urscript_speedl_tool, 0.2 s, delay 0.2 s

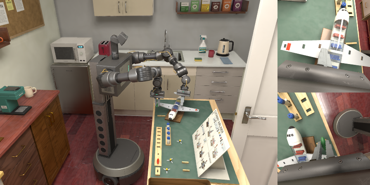R 130 920 1547, 0 100 -1, -96 0 29, 14. L 345 957 1606, -17 88 -43, -93 0 37, 0. Base. Camera 1080, -1 46 89, 100 2 0

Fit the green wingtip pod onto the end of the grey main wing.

speedl(in_tool([-0.235, 0.070, 0.028, 0.00, 0.02, 0.11]), a=5) # right
rq_move(236) # right
speedl(in_tool([0.000, 0.000, 0.000, 0.00, 0.00, 0.00]), a=5) # left
rq_move(255) # left
set_base([0.000, 0.000, 0.00])
